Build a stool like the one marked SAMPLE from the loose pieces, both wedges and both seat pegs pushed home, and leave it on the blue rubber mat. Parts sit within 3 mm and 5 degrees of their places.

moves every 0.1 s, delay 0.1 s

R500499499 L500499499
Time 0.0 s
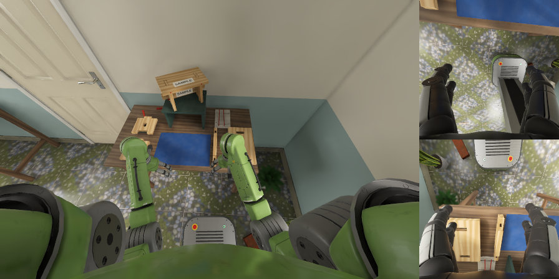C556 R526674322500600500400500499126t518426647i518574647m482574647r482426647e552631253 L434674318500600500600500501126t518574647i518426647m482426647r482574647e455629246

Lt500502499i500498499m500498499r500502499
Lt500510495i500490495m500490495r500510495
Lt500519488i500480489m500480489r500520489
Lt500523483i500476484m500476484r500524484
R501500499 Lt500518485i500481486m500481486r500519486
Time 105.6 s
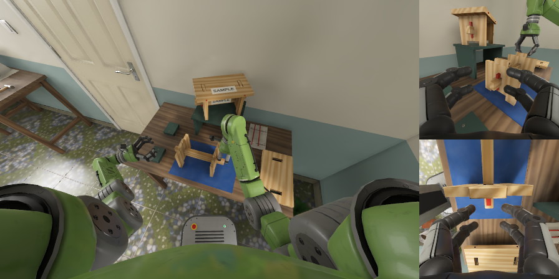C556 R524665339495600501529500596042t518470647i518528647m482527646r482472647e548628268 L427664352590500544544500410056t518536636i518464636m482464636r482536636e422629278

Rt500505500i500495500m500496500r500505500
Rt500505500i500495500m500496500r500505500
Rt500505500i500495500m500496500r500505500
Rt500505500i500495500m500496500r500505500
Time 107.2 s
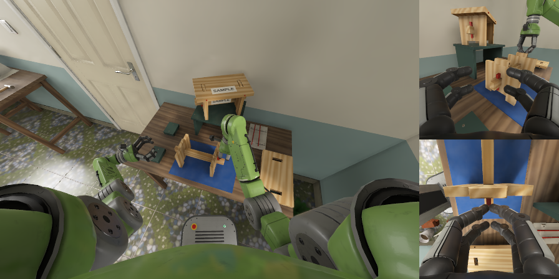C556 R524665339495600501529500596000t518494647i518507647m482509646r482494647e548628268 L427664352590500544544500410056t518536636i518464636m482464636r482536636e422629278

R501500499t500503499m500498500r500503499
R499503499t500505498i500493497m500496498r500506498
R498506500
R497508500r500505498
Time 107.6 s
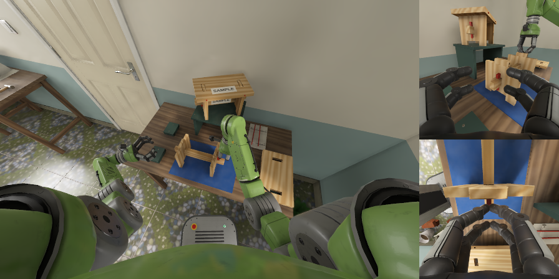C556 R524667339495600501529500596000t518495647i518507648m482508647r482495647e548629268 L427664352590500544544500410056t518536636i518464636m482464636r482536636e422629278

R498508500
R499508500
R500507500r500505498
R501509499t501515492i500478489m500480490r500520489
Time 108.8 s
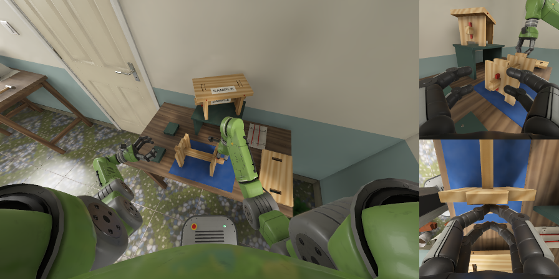C556 R522669341493600503529499596000t518496646i518507647m482506645r482497646e548631269 L427664353590500544544500410056t518536636i518464636m482464636r482536636e421629279

R503503497
R503502497
hold
R502502497
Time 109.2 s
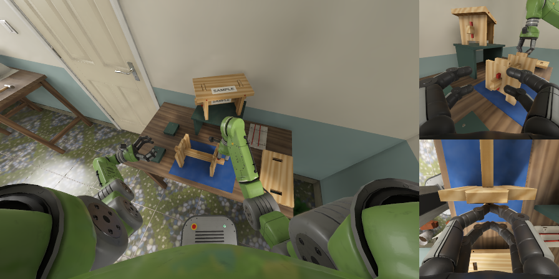C556 R523669339494600502529500596000t518496646i518506647m482506645r482497646e548630268 L428664352590500544544500410056t518536636i518464636m482464636r482536636e422629278

hold
hold
hold
hold
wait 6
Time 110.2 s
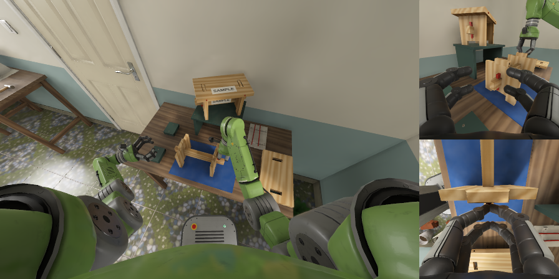C556 R523669339495600502529500596000t518496646i518506647m482506645r482497646e548631268 L428664352590500544544500410056t518536636i518464636m482464636r482536636e422629278

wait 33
Rr500537470
Rr500508495
Rr500511494
hold
Rm500472472r500519493
Rr500520494
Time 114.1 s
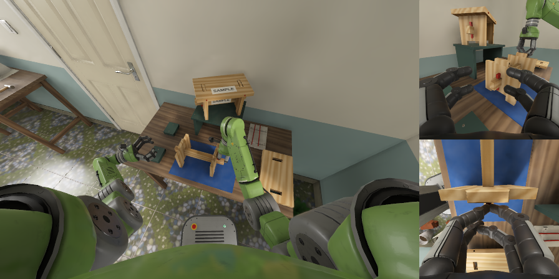C556 R523669339495600502529500596000t518496646i518506647m482482630r482481651e548631268 L428664352590500544544500410056t518536636i518464636m482464636r482536636e422629278

hold
Rr500520494
hold
Rr500520494
Rr500520494
Rr500520494
R502502499r500520494
R507502499497496498500
R515503498494491497500r500520494
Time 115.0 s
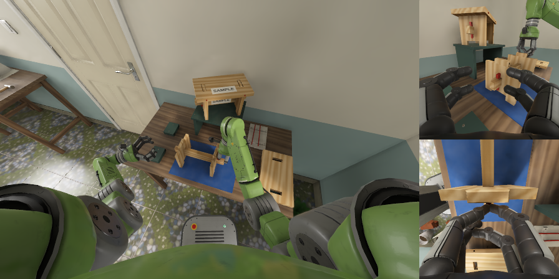C556 R523669339495600502529500596000t518496646i518506647m482477625r482478651e548630268 L428664352590500544544500410056t518536636i518464636m482464636r482536636e422629278

R527504498490482494500
R539506498486475491500i500454462e502468515 Le499501501
R546506498483470489500e501461518 Le500502501
R547506497483468489500
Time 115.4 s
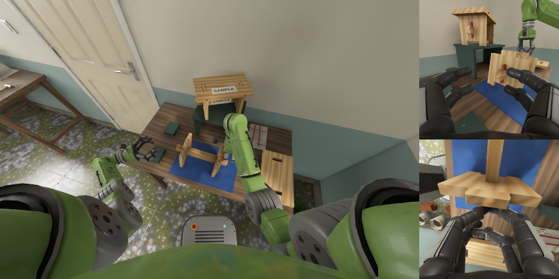C556 R535671338505599486503514599000t518497646i518506646m482477625r482478650e549620274 L428665352590500544544500410056t518536636i518464636m482464636r482536636e422631278

R546505497483467490500r500520494
R546508497483467489500
R546514497483467489500
R546521497483467489500
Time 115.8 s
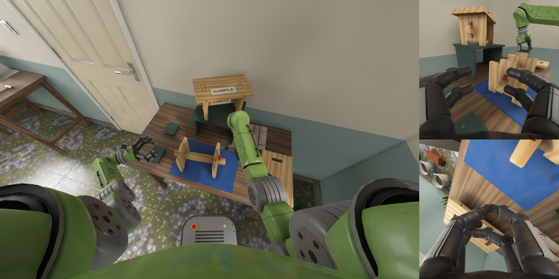C556 R554675337529591471463539584000t518497646i518506647m482476625r482478650e549613280 L427665352590500544544500410056t518536636i518464636m482464636r482536636e422631277

R546527497483467489500e500505508 Le499500501
R546530497483468489500e501512503
R545530496484468489500
R542527496485470490500
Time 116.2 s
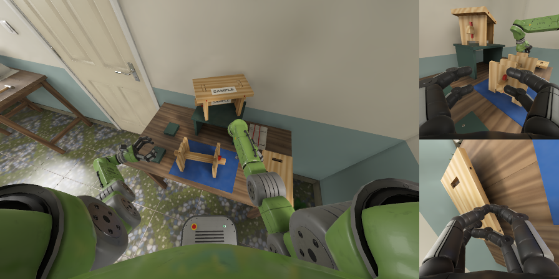C556 R571684336553579468442561554000t518497646i518506647m482476625r482478650e549615282 L427665352590500544544500410056t518536636i518464636m482464636r482536636e422631277

R531520496489477493500
R519513497494486495500
R510506499497492497500
R505504499
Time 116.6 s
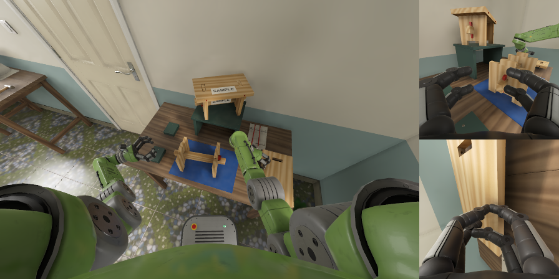C556 R585691336570567476436574522000t518497646i518505646m482476625r482478650e550620280 L427664352590500544544500410056t518536636i518464636m482464636r482536636e422631277

R504503498
R504503498
hold
hold
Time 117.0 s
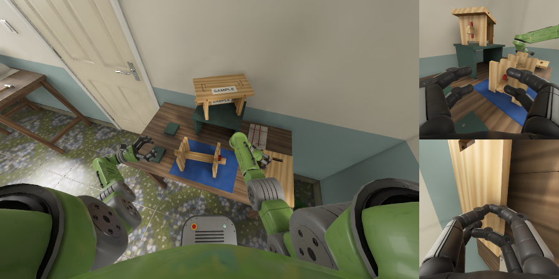C556 R585692336571567477436574520000t518497646i518505646m482476625r482478650e551620279 L428664352590500544544500410056t518536636i518464636m482464636r482536636e423631277

hold
Rt500518488i500470479m500501497r500500497 Le499495501
Rt500483500i500508499m500515512r500497498 Le497494503
Rt500479503i500512502r500499498
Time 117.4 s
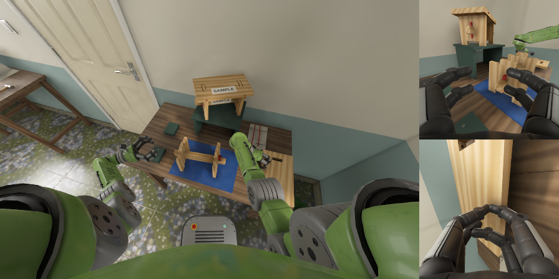C556 R585692336571567477436574520000t518495646i518505646m482477624r482477649e550620279 L428664352590500544544500410056t518536636i518464636m482464636r482536636e422630277

Rt500476503i500514503m500515512r500500498
Rt500474502i500519506m500516510
Rt500476499i500520505m500516508
Rt500480498i500520505m500516507
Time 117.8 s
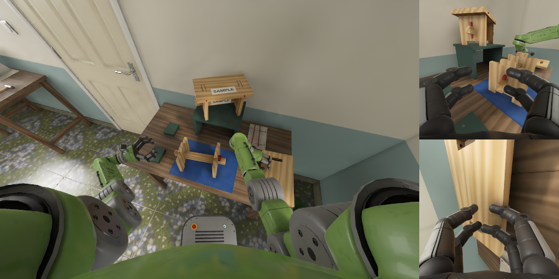C556 R586693336571567477436574520024t518469649i518509645m482493638r482477647e550621279 L427665352590500544544500410056t518536636i518464636m482464636r482536636e422630278

Ri500520504m500514504
Ri500520504m500514503
Ri500520503m500514502
Ri500520503m500511501
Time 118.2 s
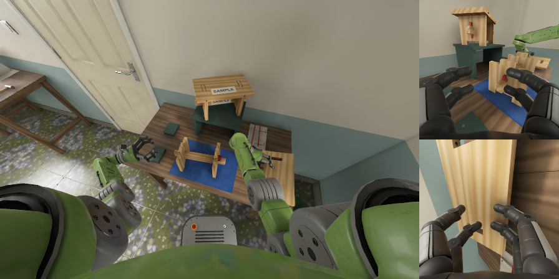C556 R586692336571567477436575520053t518449647i518518647m482514645r482477646e550621280 L427665352590500544544500410056t518536636i518464636m482464636r482536636e422630278

Ri500520503m500507501
Ri500520503
Ri500520502
Ri500520501
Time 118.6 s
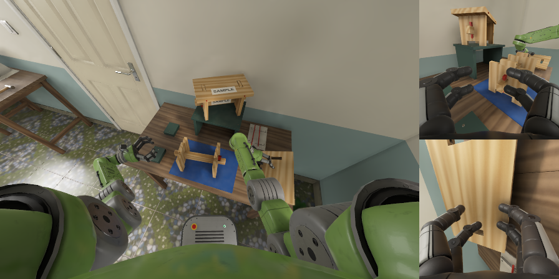C556 R586692336571567477436575520064t518449647i518530649m482522646r482477646e550621280 L428665352590500544544500410056t518536636i518464636m482464636r482536636e422630278

Ri500517499 Lm500503502r500497502
Ri500513498
Ri500511497
Ri500509496 Lm500503501r500497501
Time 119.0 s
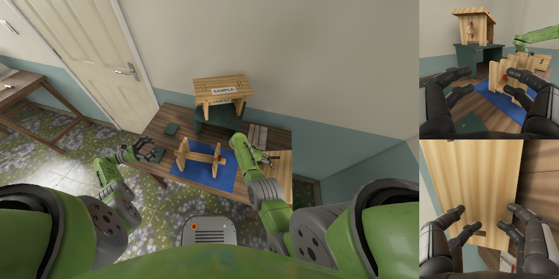C556 R585692336571567477436574520077t518449647i518542649m482522647r482477646e550621279 L428665352590500544544500410056t518536636i518464636m482466637r482534637e422630278

Ri500510496 Lm500503501r500497501
Ri500513497 Lm500503501r500497501
Ri500516498 Lm500503501r500497501
Ri500513499 Lm500503501r500497501
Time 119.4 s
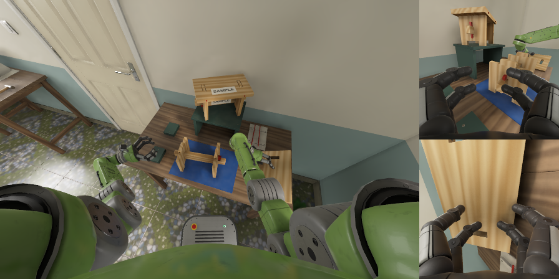C556 R585693336571567477436574520088t518449647i518553644m482522647r482477646e550621279 L427665352590500544544500410056t518536636i518464636m482469639r482531639e422630278

Ri500503502 Lm500503501r500497501
Ri500494503m500507502 Lm500503501r500497501
Ri500490503m500512504 Lm500503501r500497501
Rm500515504 Lm500503501r500497501
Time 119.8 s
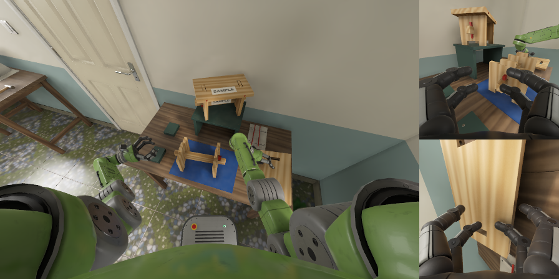C556 R586693336571567478436574520093t518449647i518558646m482518645r482477646e550621279 L428665352590500544544500410056t518536636i518464636m482473640r482527640e422630278

Ri500495500m500517503 Lm500503501r500497501
Ri500492500m500519503 Lm500503501r500497501
Ri500488500m500519503 Lm500503501r500497501
Ri500485500m500518502 Lm500503501r500497501
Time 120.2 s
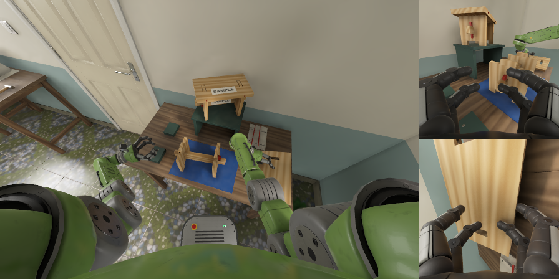C556 R585693336571567478436574520090t518449647i518555646m482524647r482477646e550621279 L428665352590500544544500410056t518536636i518464636m482476641r482524641e422630278

Ri500482500m500517502 L502499499m500503501r500497501
Ri500480500m500516502 Lm500503501r500497501
Lm500503501r500497501
Lm500503501r500497501
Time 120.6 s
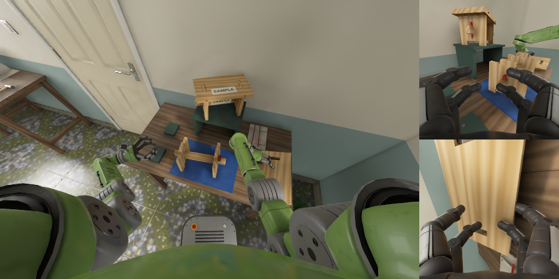C556 R585692336571567478436574520087t518449647i518552646m482524646r482477646e550621279 L428665352590500544544500410056t518536636i518464636m482479642r482521642e422631278

Lr500498501
R502500498499498500500 L502498499501501501500m500501501r500500501
R498497498498495502500 L503499500504503503500m500500501r500501501
R491492498496489505500 L504499502509506506500m500499501r500502501
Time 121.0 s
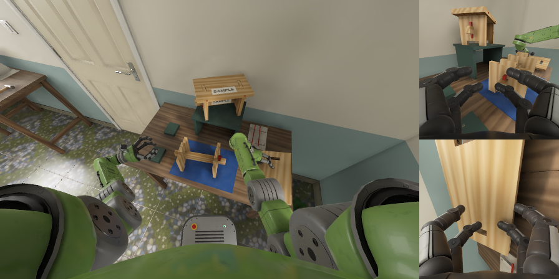C556 R585692336571567478436574520086t518449647i518551646m482524646r482477646e550621279 L428665352590500543543500410056t518536636i518464636m482481643r482519644e422631278

R481484497493481510500 L505500504516511511500m500499501r500502501
R473477497491474514500i500507500m500495499 L506500506521515515500m500498501r500502501
R468472498491471516500i500515501m500486498 L506500507524517517500m500498501r500501501e484474534
R466470500491470516500i500513500m500487498 L506501507525518518500m500498501r500501501
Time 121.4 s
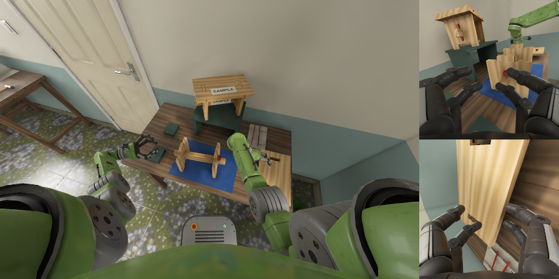C556 R576685336564576492423564493077t518449647i518542647m482531648r482477646e550616266 L430666354596506528525529408056t518536636i518464636m482480645r482521645e415621289

R474477500493477512500m500495500e502496482 L505500505519514515500r500501501
R488489500496489506500 Lm500499501r500501501
R498498499499497502500m500501500 Lm500499501
hold
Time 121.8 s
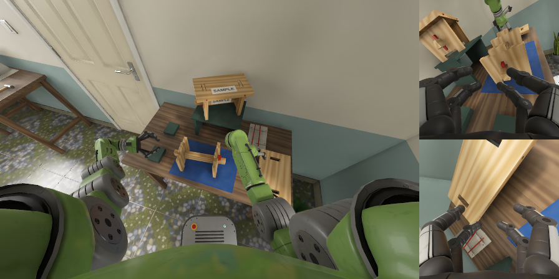C556 R567677336554584501421552468086t518449647i518551647m482522647r482477646e551614261 L431665356597517515505551414056t518536636i518464636m482478646r482522646e414617295

L501499499500500500500
hold
hold
R496496499499496502500 L502499500503502502500
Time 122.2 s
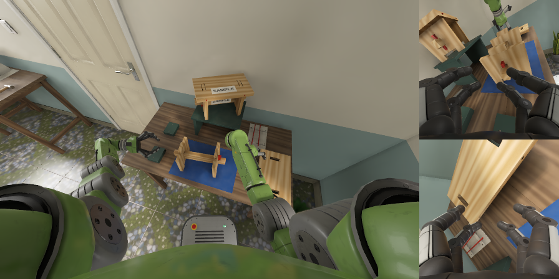C556 R567677336554584501421551467086t518449647i518551647m482523647r482477646e551614261 L431666356597517515505551414056t518536636i518464636m482477646r482523646e413616295

R491491500498491505500e501503495 L503499501508505505500
R481484500496483509500e502506492 L505499503514510510500e503493509
R474481500494477513500e502508492 L506500504519514514500
R469483500492473515500e502506495 L507498506523516517500
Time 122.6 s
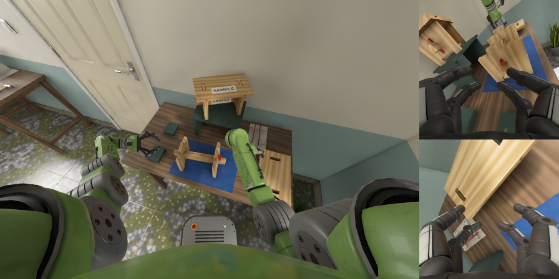C556 R561672337545589506423543452086t518449647i518551647m482523647r482477646e552616257 L432666357597525509491562422056t518536636i518464636m482477646r482523646e415614298

R468489501491471516500e501504499 L508501506524517517500e510506500
R468492501492470517500e500502503 L508500507525517517500
R469494501492470517500e500501506 L508500506525518518500
R469494501492470517500 L508500505524517518500
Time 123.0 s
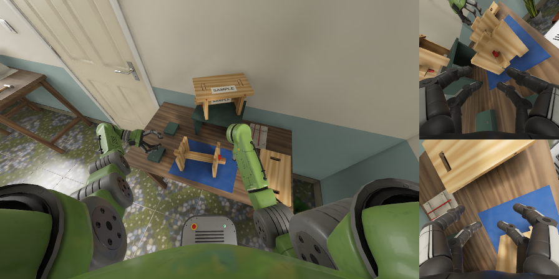C556 R548668337524597509440523424086t518449647i518551646m482523647r482477646e552616257 L434666359590543499463577448056t518536636i518464636m482477646r482523646e419616299

R469494501492471516500 L508500505524518517500
R474495501493476513500 L509501503523520515500
R480497501495482510500e498501513 L509500502521522514500e509504500
R489498500497490507500e499504508 L509501499518525511500e513500504
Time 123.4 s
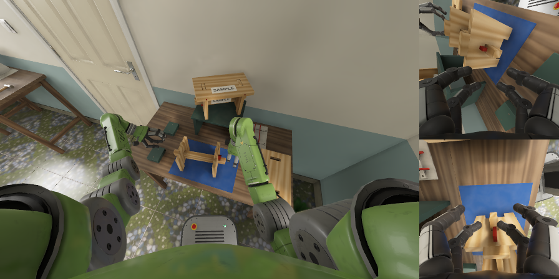C556 R534666338499600502475502403086t518449647i518551646m482523647r482477646e551615263 L437668362574567495433574495056t518536636i518464636m482477646r482523646e428622297

R496499499499496503500 L509501496516528510500e512496507
R500499499500499501500e500500501 L509501494514530510500e513492506
L510500494514530510500
L511501494514530509500
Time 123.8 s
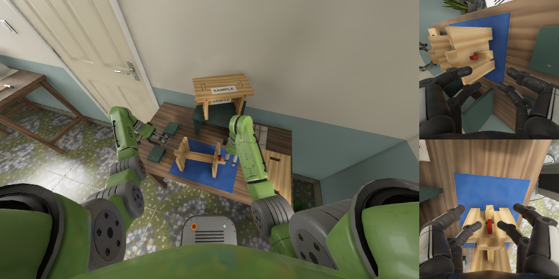C556 R532667338495600500481499402086t518449647i518551646m482523647r482477646e551617263 L440670360559579485430560538056t518536636i518464636m482477646r482523646e434621299

L510501494514530509500
L510501494514530510500
L510501493514530510500
L510501493514530510500
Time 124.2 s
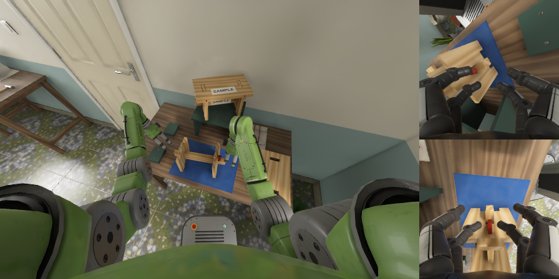C556 R532667338495600500481499402086t518449647i518551646m482523647r482477646e551617263 L443672358540589480448540576056t518536636i518464636m482477646r482523646e441622296

L510501493513530510500
L510502493513530510500
L509502493514530509500
L509502493513530509500
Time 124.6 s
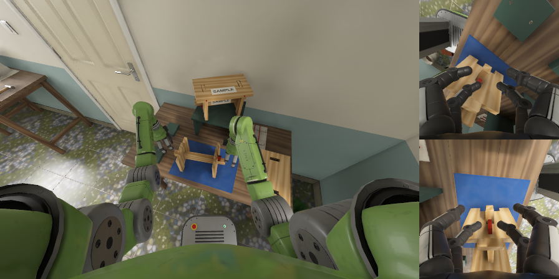C556 R531667338495600500481499402086t518449647i518551646m482523647r482477646e550617263 L446673356519597486482517597056t518536636i518464636m482477646r482523646e448629289

L508502493512528509500
L506501495509520506500
L504500497506513504500
L502500498503506502500
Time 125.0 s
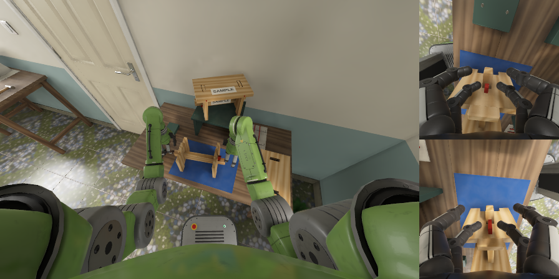C556 R531667338495600500481499402086t518449647i518551646m482523647r482477646e550617263 L448674355506600497515502599056t518536636i518464636m482477646r482523646e452636283

R500500499 L501500499501503501500
hold
hold
hold
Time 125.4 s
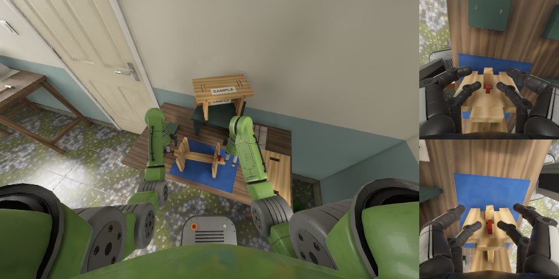C556 R531667338495600500481500402086t518449647i518551646m482523647r482477646e550617263 L449674354504600499519501598056t518536636i518464636m482477646r482523646e452636282

R497502499 L503502498
R494505500 L506506497
R489510501 L510510496500500499500
R487512501 L512512496
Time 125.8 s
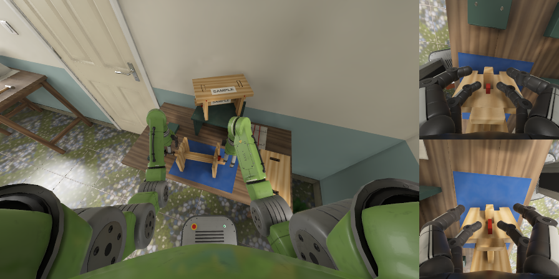C556 R529670339495600500481499402086t518449647i518551646m482523647r482477646e550618264 L451676354505600498519501598056t518536636i518464636m482477646r482523646e453637281

R486510501 L512509496
R488507500 L511506496
R491505500 L508503497
R495503500
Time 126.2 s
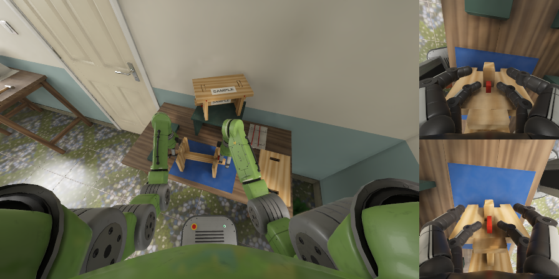C556 R524673339495600500481499402086t518449647i518551646m482523647r482477646e549620265 L455679353505600498519501598056t518536636i518464636m482477646r482523646e454638280

R497501499 L502500499
hold
hold
hold
Lm500513499r500487499
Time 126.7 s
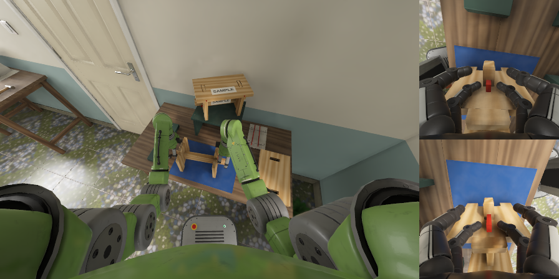C556 R523674339495600500481499402086t518449647i518551646m482523647r482477646e548620265 L456680353505600498519501598056t518536636i518464636m482477646r482523646e454638279

hold
Lm500513498r500487498
Lm500512497r500488497
L500499499m500515495r500488496
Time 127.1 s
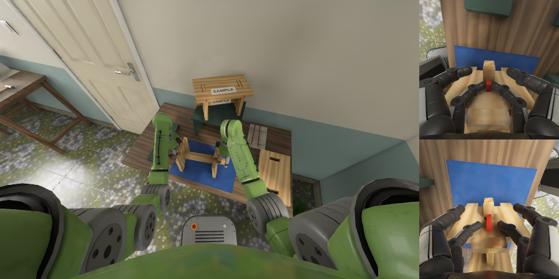C556 R523674339495600500481500402086t518449647i518551646m482523647r482477646e548620266 L456680353505600498519501598056t518536636i518464636m482489646r482511646e454638279

Lr500485495
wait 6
L499500498
hold
hold
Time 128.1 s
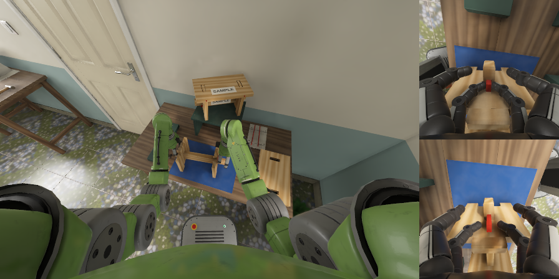C556 R523674339495600500481499402086t518449647i518551646m482523647r482477646e548620266 L455680353505600499519500598056t518536636i518464636m482489646r482510646e454638279

L500500499
Rm500492500r500510500
Rm500487498r500513499
Rm500486498r500513498
Rm500486497r500513497
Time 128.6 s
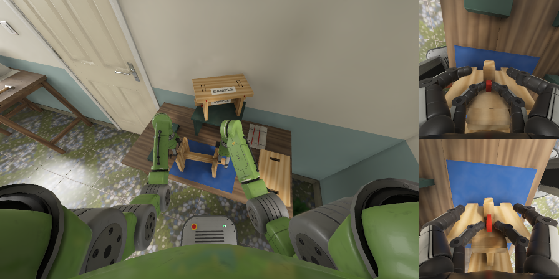C556 R523674339495600500481500402086t518449647i518551646m482513646r482488646e548620266 L455680353505600498519500598056t518536636i518464636m482489646r482510646e454638279

Rm500488497r500511497
Rm500485495r500515495
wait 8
L500498499
L500496499
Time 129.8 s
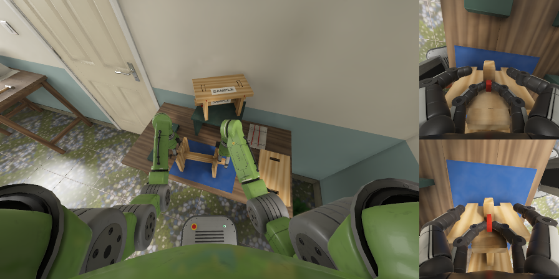C556 R523674339495600501481500402086t518449647i518551646m482511646r482490646e548620266 L455680353505600498519500598056t518536636i518464636m482489646r482510646e454638279

L500495499
R500500499 L500494499
L500496499
hold
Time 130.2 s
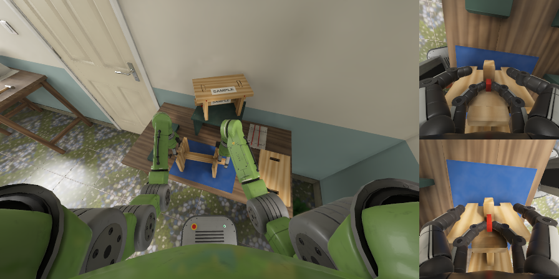C556 R523674339495600500481500402086t518449647i518551646m482511646r482490646e548620266 L455678353505600499519500598056t518536636i518464636m482489647r482510647e454638279

hold
hold
L501498499
hold
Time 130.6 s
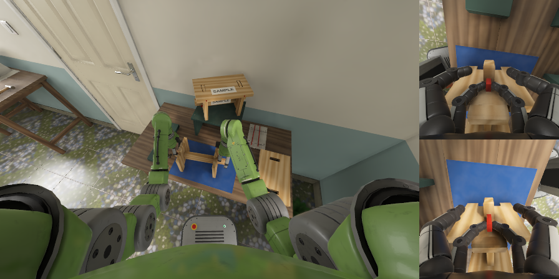C556 R523674339495600500481500402086t518449647i518551646m482511646r482490646e548620266 L455678353505600498519501598056t518536636i518464636m482489647r482510647e454638280

R501500499 L502499499
R501501499
L502499499
R500502499
